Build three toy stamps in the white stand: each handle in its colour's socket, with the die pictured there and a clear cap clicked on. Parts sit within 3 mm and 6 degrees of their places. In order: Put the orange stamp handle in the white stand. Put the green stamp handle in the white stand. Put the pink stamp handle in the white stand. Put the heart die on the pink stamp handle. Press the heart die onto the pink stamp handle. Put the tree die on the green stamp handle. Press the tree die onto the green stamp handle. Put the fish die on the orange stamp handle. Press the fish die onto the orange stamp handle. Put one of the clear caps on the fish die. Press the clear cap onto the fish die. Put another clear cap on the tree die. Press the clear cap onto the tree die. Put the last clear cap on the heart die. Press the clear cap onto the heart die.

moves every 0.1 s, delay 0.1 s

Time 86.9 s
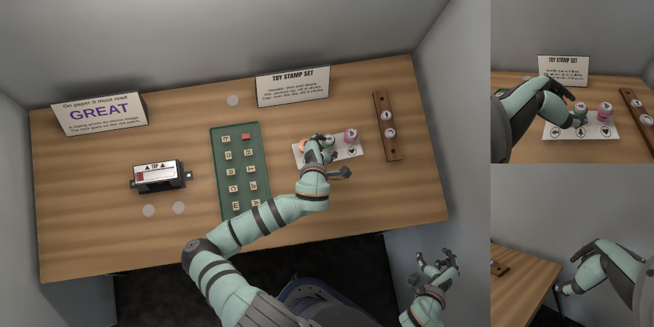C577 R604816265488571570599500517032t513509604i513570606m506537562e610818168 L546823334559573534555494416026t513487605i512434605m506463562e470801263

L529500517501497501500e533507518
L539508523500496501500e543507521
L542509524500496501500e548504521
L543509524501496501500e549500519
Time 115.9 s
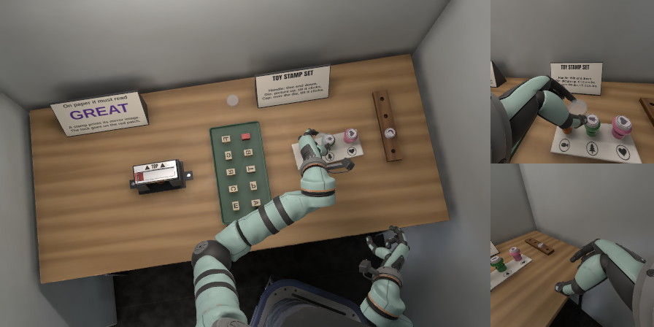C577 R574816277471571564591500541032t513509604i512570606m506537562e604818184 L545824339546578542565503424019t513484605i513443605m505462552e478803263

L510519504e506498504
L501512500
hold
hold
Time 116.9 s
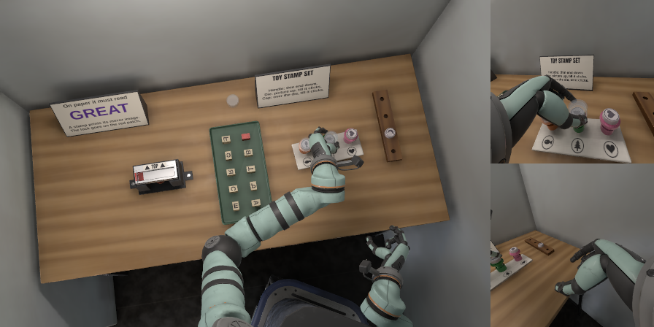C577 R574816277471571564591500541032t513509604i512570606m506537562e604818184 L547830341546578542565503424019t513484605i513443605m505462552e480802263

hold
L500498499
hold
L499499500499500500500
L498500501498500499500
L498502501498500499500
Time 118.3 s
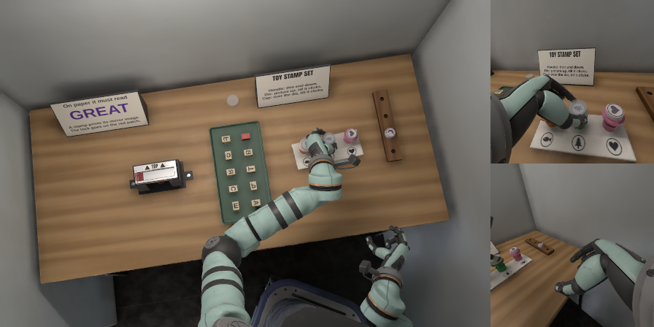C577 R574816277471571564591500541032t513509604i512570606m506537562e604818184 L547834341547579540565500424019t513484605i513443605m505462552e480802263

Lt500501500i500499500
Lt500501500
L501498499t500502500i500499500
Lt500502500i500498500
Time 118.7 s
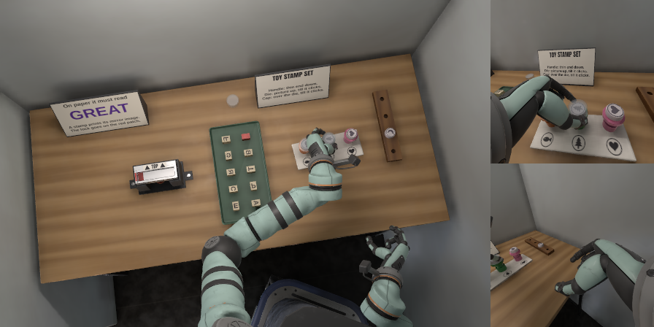C577 R574816277471571564591500541032t513509604i512570606m506537562e604818184 L546834341547579540565499424022t513486605i513441605m505462552e480802263

L500497499t500505500i500493500m500500502
L500496499t500504500i500493500m500501505
L502489497t500501500
L504482494t500498500m500500505
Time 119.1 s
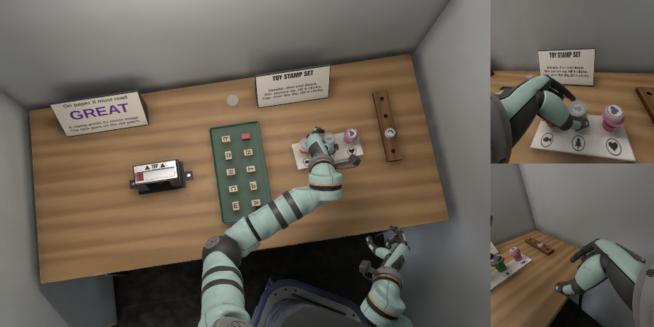C577 R574816277471571564591500541032t513509604i512570606m506537562e604818184 L547833341547579540565499424029t512490605i513435605m505463556e480802263

L510487488m500500505e505502498
L514497483e508504495
L510505487m500500503e506504495
L503509494
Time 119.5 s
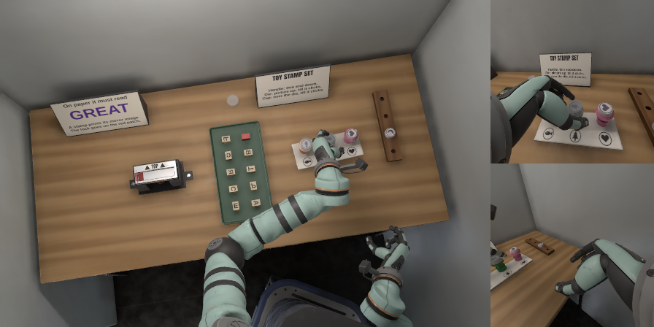C577 R574816277471571564591500541032t513509604i512570606m506537562e604818184 L551830336547579540565499424027t513488605i513434605m505463561e482804261

L500511497
L499513498i499500500
L499513499
L500512500
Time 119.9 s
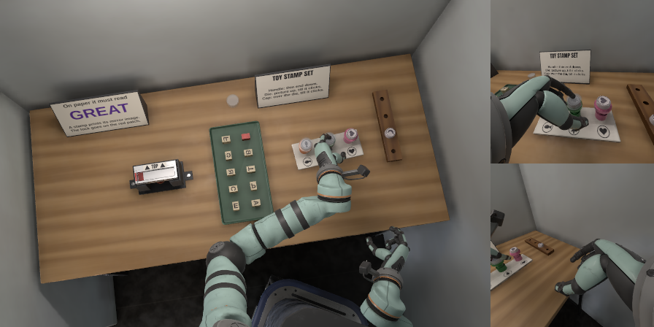C577 R574816276471571565591500541032t513509604i513570606m506537562e604818184 L551832335547578542565502424029t513488605i516431605m505463562e482804261

Li495504500
L501510502
L501504502i494506500
L501496501i494507500
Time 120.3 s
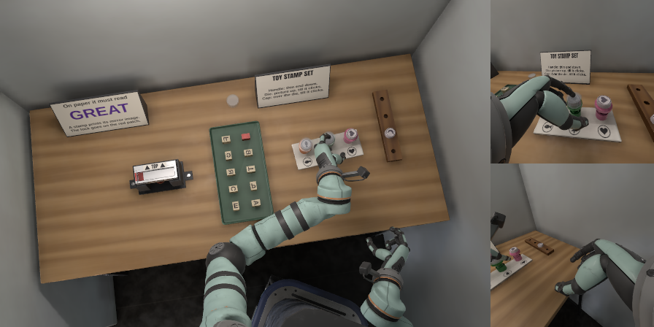C577 R574816276471571565591500541032t513509604i512570606m506537562e604818184 L551832335546578542565503424029t513488605i516430605m505463562e482804261

L497488498i495506500
L493481495e493500499
L492480492i501500500e492500499
L493484492i501498500
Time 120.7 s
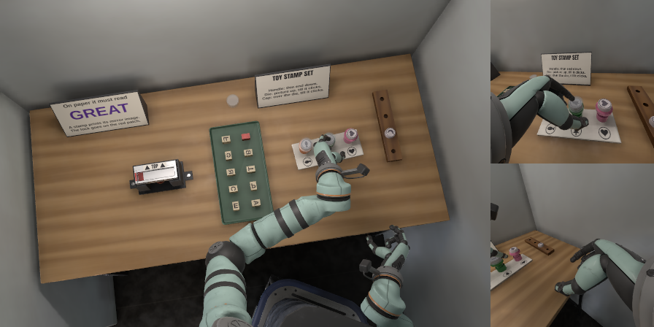C577 R574817277471571564591500541032t513509604i512570606m506537562e604818184 L549826334547579540565500424026t512488605i511436606m505463562e480805260

L496491495
hold
hold
hold
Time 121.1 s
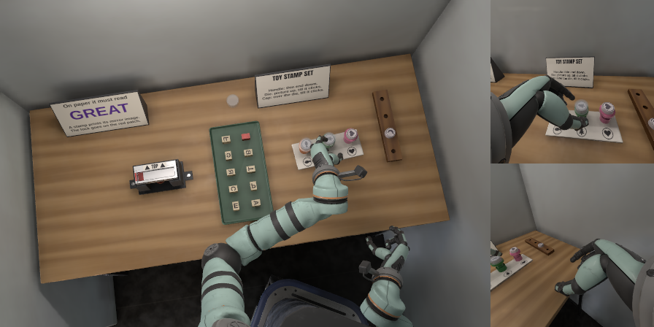C577 R574816277471571564591500541032t513509604i512570606m506537562e604818184 L548824332547579540565500424027t512488605i512434606m505463562e480805260

hold
L496490501t500505500i500495500
L489484504t500508500i500491500
L476492510
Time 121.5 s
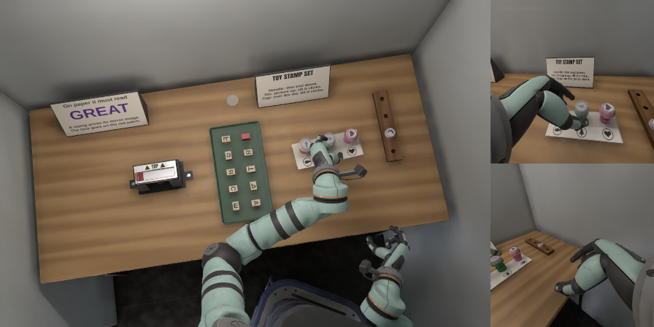C577 R574816277471571564591500541032t513509604i512570606m506537562e604818184 L547821333547579540565499424030t512490605i512431606m505463562e479805260

L464503517e470490504
L457507520501500501500e465487504
L455508520e466487502
L455509520e468486501
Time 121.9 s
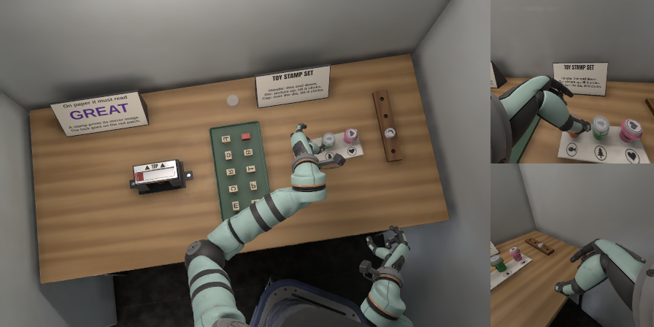C577 R574816277471571564591500541032t513509604i512570606m506537562e604818184 L531823341547579540565500424039t512496605i512425606m505463562e465800261

L456508520e471485500
L456509520e474485500
L455509520501500501500e477485501
L456508520e480485501
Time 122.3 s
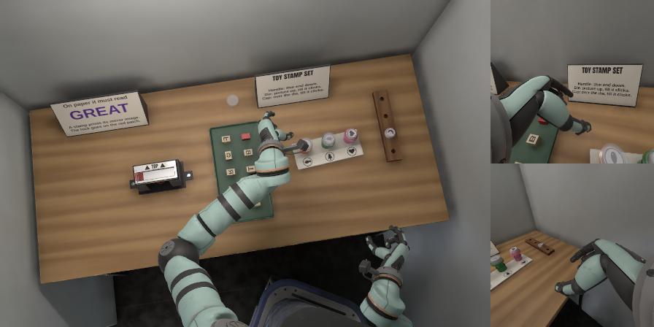C577 R574816277471571564591500541032t513509604i512570606m506537562e604818184 L511828351547579540565501424039t512496605i512425606m505463562e453793262

L456508520e483485502
L456509520e486486503
L456509520500499501500e490487505
L460511520e496489507
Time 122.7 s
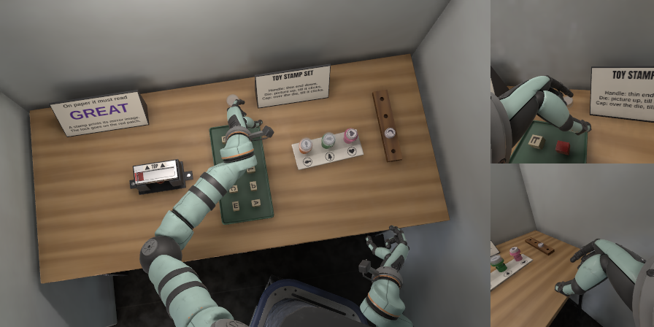C577 R574816277471571564591500541032t513509604i512570606m506537562e604818184 L491832361546579540565501424039t512496605i512425606m505463562e446787263

L466513518501500501500
L481515513
L496516507
L502509502
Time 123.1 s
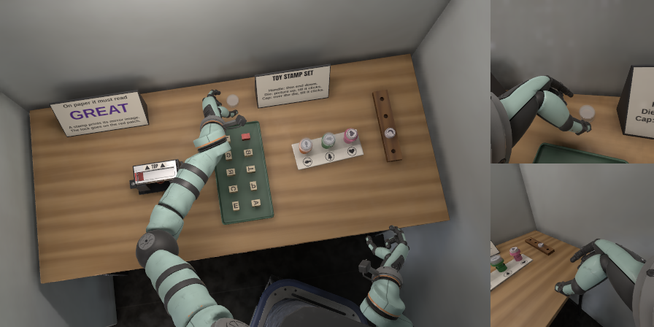C577 R574816277471571564591500541032t513509604i512570606m506537562e604818184 L479839368546579541565502424039t512496605i512425606m505463562e449786266

hold
L501498499
hold
L501499499t500498500i500501500
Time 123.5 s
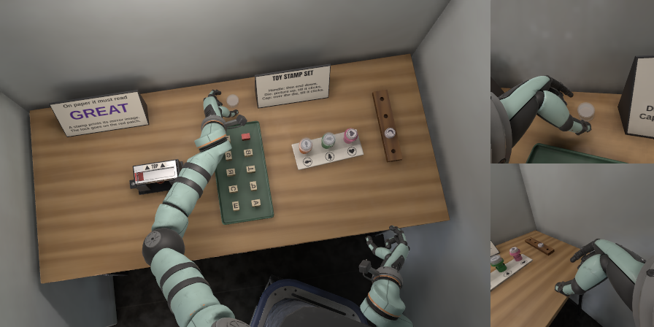C577 R574816277471571564591500541032t513509604i512570606m506537562e604818184 L480841369545579541565502424039t512496605i512425606m505463562e450786266

L503503501t500496500i500504500
L505506504
L507508505t500497500i500504500
L507509504t500497500i500504500
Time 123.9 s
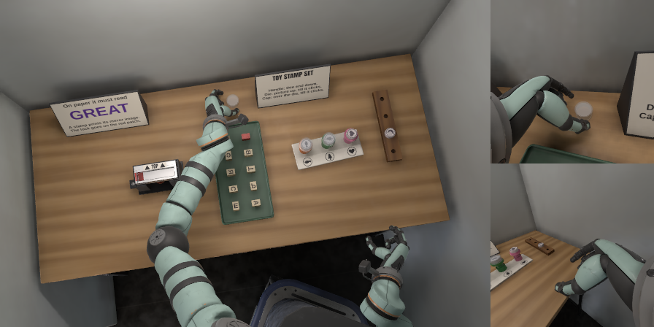C577 R574816277471571564591500541032t513509604i512570606m506537562e604818184 L481844370545579541565502424034t512493605i512429606m505463562e453788268

L506506503t500497500i500504500
L504504501t500497500i500504500
L502501500t500496500i500505500
Lt500496500i500505500
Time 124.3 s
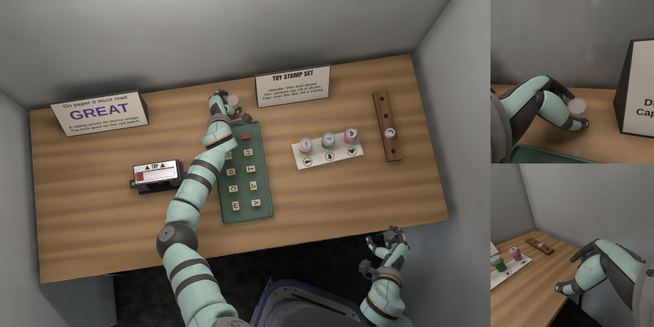C577 R574816277471571564591500541032t513509604i512570606m506537562e604818184 L483847372545579541565502424028t512489605i512434606m505463562e457789269

Lt500496500i500506500
Lt500496500i500506500
Lt500496500i500506500
Lt500495500i500507500
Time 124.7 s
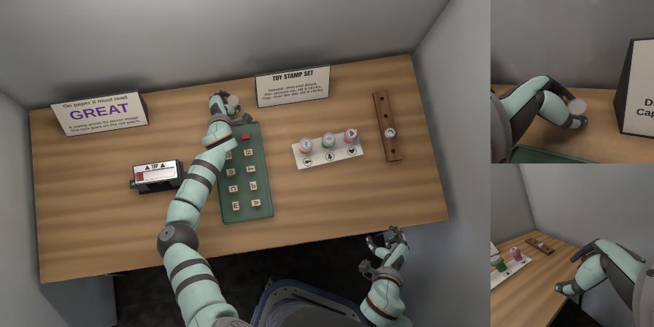C577 R574816277471571564591500541032t513509604i512570606m506537562e604818184 L483847372545579541565502424021t513485605i512441606m505463562e457789269

Lt501497499i501504499
L500496499t501491498i502509497m500500498
L501486499t501485497i502514496m500500497
L502475498t501484497i502515496
L506463496m500500497e484488499
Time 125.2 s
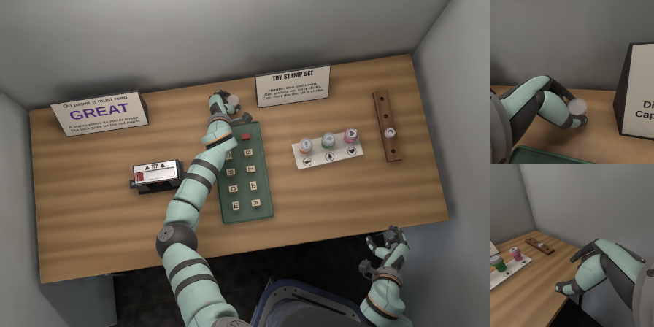C577 R574816277471571564591500541032t513509604i512570606m506537562e604818184 L483844372545579541565502424019t513484604i513442605m505463560e454787269

L510454495e483485500
L514450494m500500497e486486502
L516449494t501484497e489486503
L517449494e493486505
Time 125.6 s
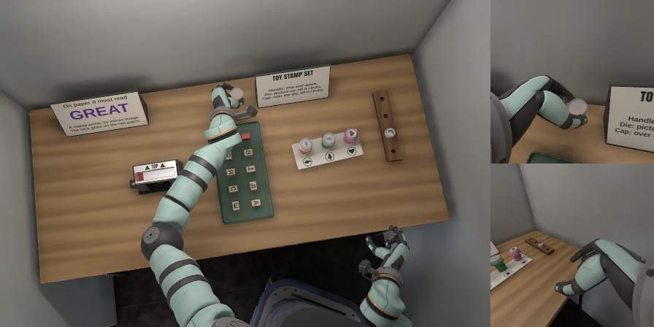C577 R574816277471571564591500541032t513509604i512570606m506537562e604818184 L488824370545579541565503424019t513484604i513443605m505463557e448781269

L519450493m500500498e496487507
L526455491e502490509
L533460489
L540470486m500500498
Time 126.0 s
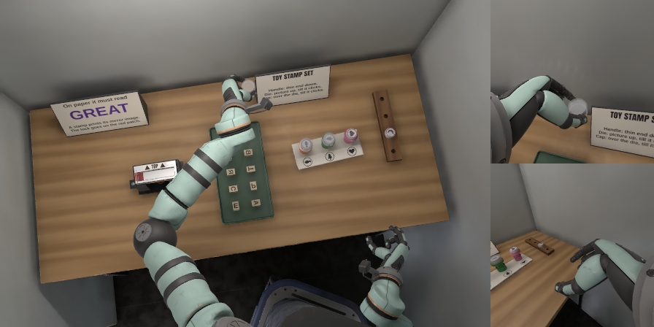C577 R574816277471571564591500541032t513509604i512570606m506537562e604818184 L498804367545579541565503424019t513484605i513442605m505463555e448777272

L545482484
L549491483
L550496483e530511510
L550498483e532510510
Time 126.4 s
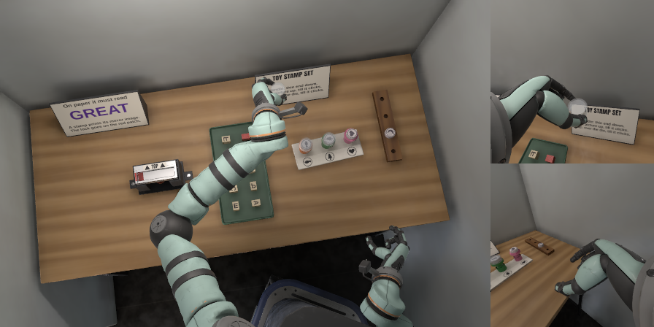C577 R574816277471571564591500541032t513509604i512570606m506537562e604818184 L517798360545579541565502424019t513484605i513442605m505463553e460781277

L550499482e535510508
L549501482e537510506
L549504482e538510504
L546514484e536511500
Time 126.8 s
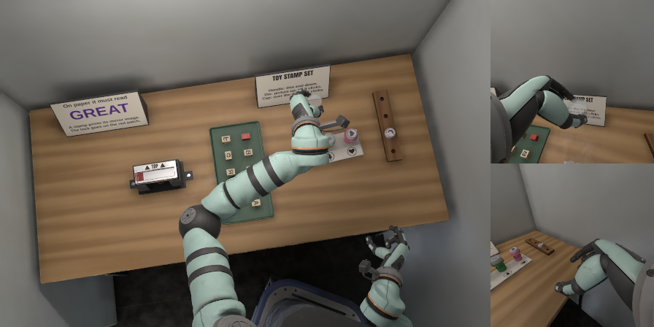C577 R574816277471571564591500541032t513509604i512570606m506537562e604818184 L539799352545579541565502424019t513484605i513442605m505463553e475786279

L541524485e532510497
L534534487500500500500e525510495
L527540490e521510494
L522541492e517509493
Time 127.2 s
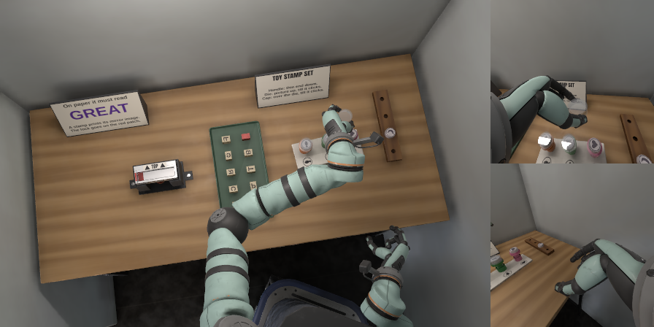C577 R574816277471571564591500541032t513509604i512570606m506537562e604818184 L556811347545579541565503424018t513484605i513442605m505463553e487791277

L517539493e515507494
L510533495e510505495
L504523497
L500511498
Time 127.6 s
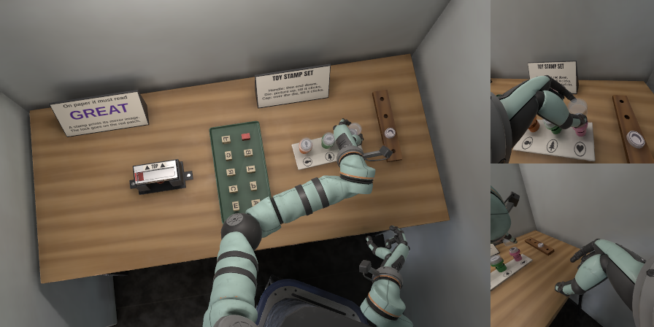C577 R574816277471571564591500541032t513509604i512570606m506537562e604818184 L562828344545579541565503424018t513484605i513442605m505463553e492793274

hold
hold
hold
L500500500
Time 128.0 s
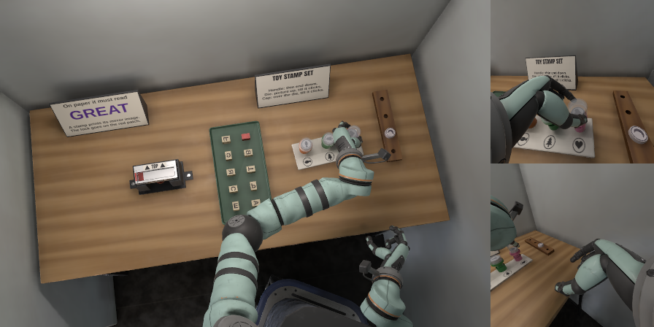C577 R574816277471571564591500541032t513509604i512570606m506537562e604818184 L562830344545579541565503424018t513484605i513442605m505463553e492793274

L499501500
L499503499
L499506499500500501500
L500507499
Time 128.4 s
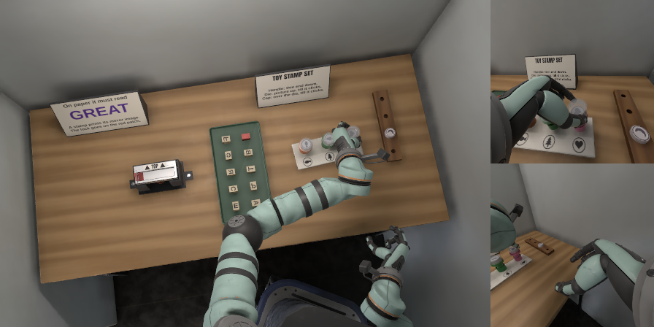C577 R574816277471571564591500541032t513509604i512570606m506537562e604818184 L562832344544580541565503424018t513484605i513442605m505463553e492794274

L500506499
L499503499t502484497m500499500
hold
hold
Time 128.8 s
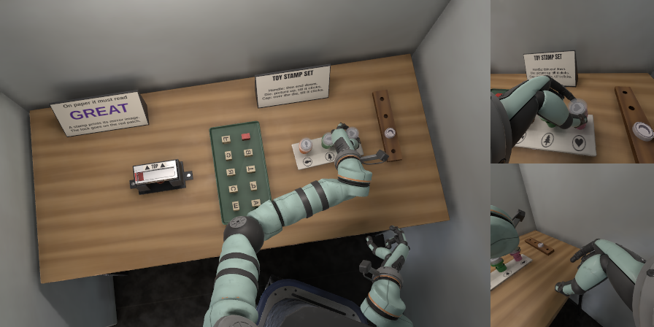C577 R574816277471571564591500541032t513509604i512570606m506537562e604818184 L562834344544580541565503424019t513484605i513442605m505462553e492794273

hold
Lt501492499i501508499
L501497499t499500500i500501500
Lt500501500i500499500
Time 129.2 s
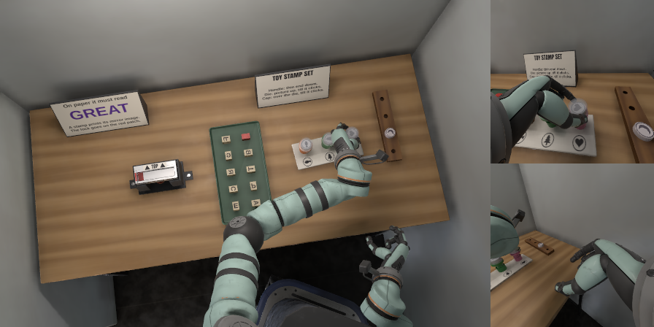C577 R574816277471571564591500541032t513509604i512570606m506537562e604818184 L562834344544580541565503424020t514484605i513441606m505462553e493794273

L500498499t500502500i500499500
Lt500502500i500498500
Lt500503500i500498500
L500498499t500504500i500493500m500501503
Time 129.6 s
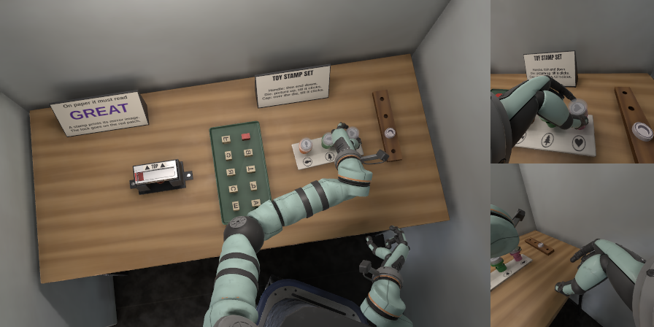C577 R574816277471571564591500541032t513509604i512570606m506537562e604818184 L562834344544580541565503424024t513487605i513439606m505462553e492794273

L500496499t500502500m500501506
L502489497m500501506
L504483494t500499500m500500505
L510488488m500500504
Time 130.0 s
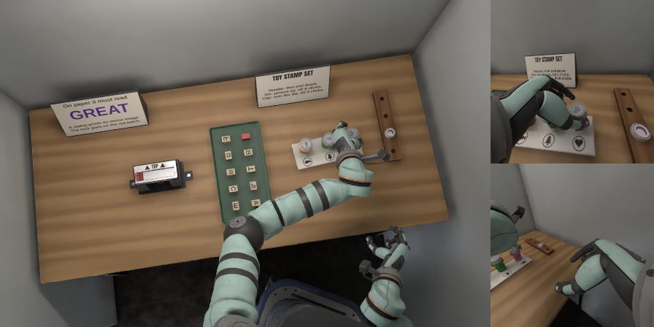C577 R574816277471571564591500541032t513509604i512570606m506537562e604818184 L563830343544580541565503424028t513489605i513433606m505463559e493794273

L513497484e511510490
L509505488e509509490
L503509494
L500511497
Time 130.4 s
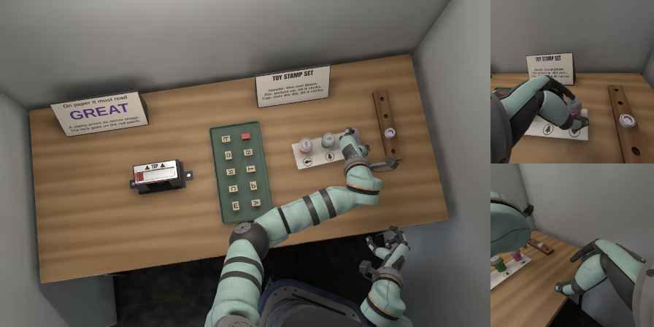C577 R574816277471571564591500541032t513509604i512570606m506537562e604818184 L566831339544580542565504424028t513488605i514432606m505463562e496797270

L499513498
L499513500i497503499
Li495506499
Li494507499
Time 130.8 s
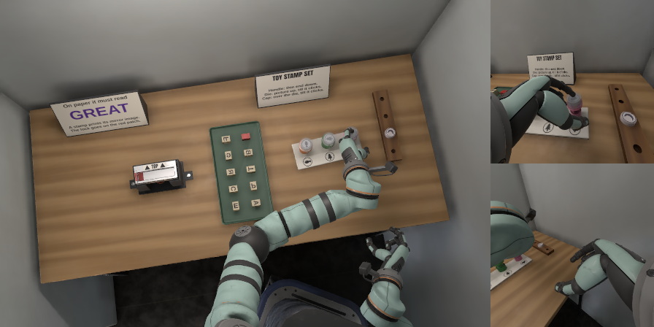C577 R574816276471571565591500541032t513509604i512570606m506537562e604818184 L566832338544579543565506424030t513488605i517429605m505463562e496797269

L500510502i494508500
L500504502i494509500
L500496501
L498488498i496508500
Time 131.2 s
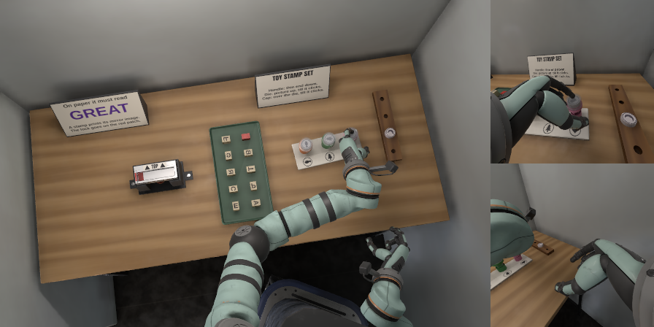C577 R574816277471571564591500541032t513509604i512570606m506537562e604818184 L566831339543579543565505424027t513488605i513433605m505463562e496798269

L494481494i497506499
L492479492i500499500e490500500
L493484492i501496500
L497491495
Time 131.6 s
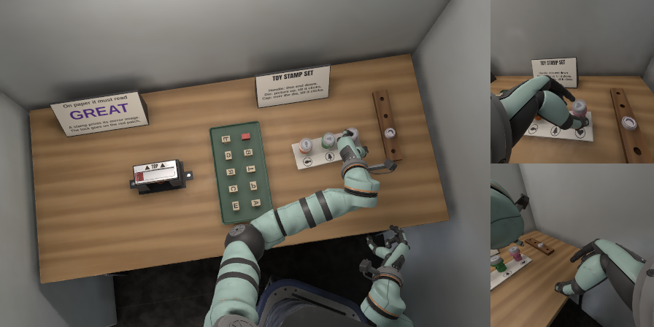C577 R574816277471571564591500541032t513509604i512570606m506537562e604818184 L563824336544580541565503424026t513488605i512436605m505463562e492798269

hold
hold
hold
hold
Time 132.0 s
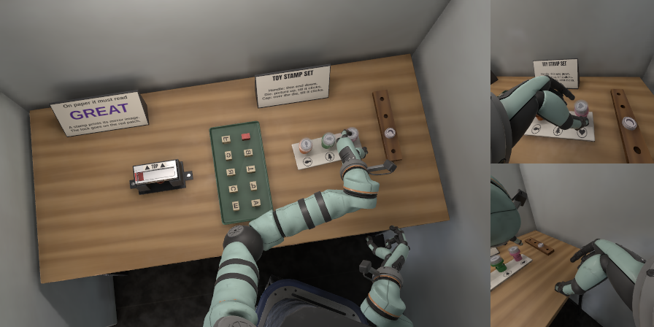C577 R574816277471571564591500541032t513509604i513570606m506537562e604818184 L563824336544580541565503424027t513488605i513434605m505463562e492798269

L498490497t499503500i500497500
L495482495
L488481490i500497500
L481484485500500499500
